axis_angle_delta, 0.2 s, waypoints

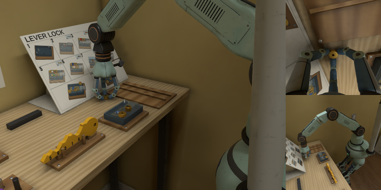R 582 52 15, 0 1 -100, -90 44 0, 24, tips 0 -21 146, 17 10 145, -17 10 145. Base. Camera -184 575 442, 66 -63 -42, -69 -72 0

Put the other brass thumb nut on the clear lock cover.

position: 0.0 0.0 0.0; rotation: 0.57 -0.82 0.00 0.1; gripper: 0.4; thumb: 0.0 1.3 -0.5; index: -1.6 -0.9 -0.8; middle: 1.6 -0.9 -0.8
base: 0.0 0.0 0.0
